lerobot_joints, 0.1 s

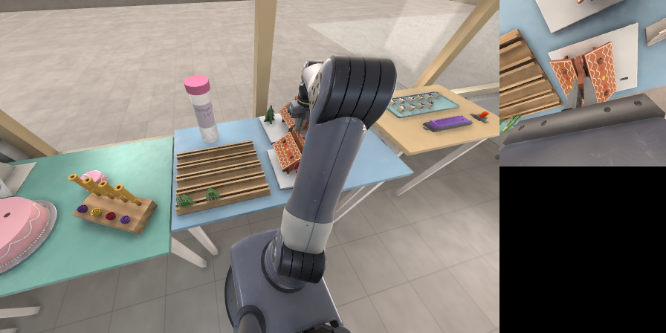R joints 24 32 71 0 76 -22, 506 -202 199, 0 -1 -100, -4 -100 1, 8. Torso joints 517. Base. Head -14 53. Camera 13 135 668, 58 -14 -80, -24 -97 0
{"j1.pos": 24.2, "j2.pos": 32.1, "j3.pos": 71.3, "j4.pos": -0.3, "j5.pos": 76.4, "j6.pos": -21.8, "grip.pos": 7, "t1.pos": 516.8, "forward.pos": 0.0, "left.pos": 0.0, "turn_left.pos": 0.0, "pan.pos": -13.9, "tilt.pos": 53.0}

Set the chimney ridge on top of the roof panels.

{"j1.pos": 24.3, "j2.pos": 32.5, "j3.pos": 72.0, "j4.pos": -0.2, "j5.pos": 75.3, "j6.pos": -21.9, "grip.pos": 4, "t1.pos": 516.7, "forward.pos": 0.0, "left.pos": 0.1, "turn_left.pos": 0.0, "pan.pos": -13.9, "tilt.pos": 53.0}
